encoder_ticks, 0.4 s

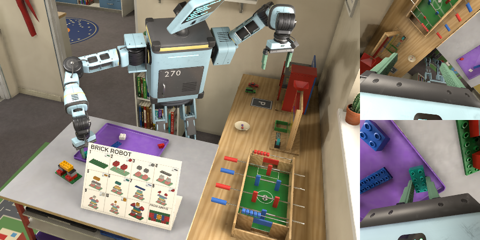R joints 96 84 -113 92 -93 58 -18, 349 -569 23, -2 0 -100, 45 -89 -1, 30. L joints -12 143 39 76 134 -98 20, 473 354 512, 0 0 -100, 0 -100 0, 110. Torso joints 480. Base. Camera 1686 -427 1175, -78 21 -59, 24 97 3
3145,3004,762,3097,995,2710,1847,30,1917,3674,2492,2914,3577,930,2279,110,480,0,0,2048

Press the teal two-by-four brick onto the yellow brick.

3169,3027,790,3117,993,2762,1837,0,1917,3674,2492,2914,3576,930,2279,110,480,0,0,2048
